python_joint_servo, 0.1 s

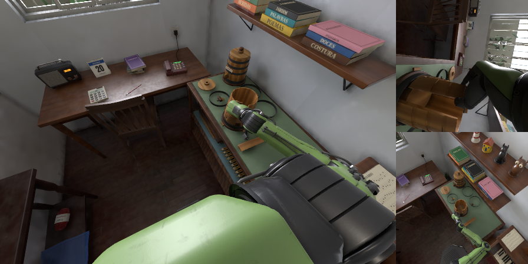R joints -17 52 117 -41 -11, 488 -425 1007, 48 -68 -55, 82 57 2, 20, tips 15 23 124, 15 71 125, 7 45 63, -11 43 56. Torso joints 807. Base. Camera 114 -29 1549, 50 -22 -84, -41 -91 0
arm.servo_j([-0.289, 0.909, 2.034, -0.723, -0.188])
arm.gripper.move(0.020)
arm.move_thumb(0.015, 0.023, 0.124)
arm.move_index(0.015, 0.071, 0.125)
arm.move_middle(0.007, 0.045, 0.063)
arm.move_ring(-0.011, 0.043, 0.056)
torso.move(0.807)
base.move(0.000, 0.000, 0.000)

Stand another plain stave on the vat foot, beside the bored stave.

arm.servo_j([-0.263, 0.890, 2.002, -0.718, -0.214])
arm.gripper.move(0.005)
arm.move_thumb(0.015, 0.039, 0.120)
arm.move_index(0.017, 0.055, 0.121)
arm.move_middle(0.007, 0.045, 0.064)
